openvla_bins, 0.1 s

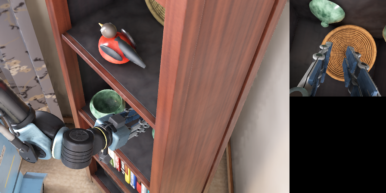R -11 62 1136, 61 -26 74, -72 -58 39, 31. Camera 1097, 2 -58 -82

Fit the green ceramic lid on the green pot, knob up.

137 136 132 127 127 128 85
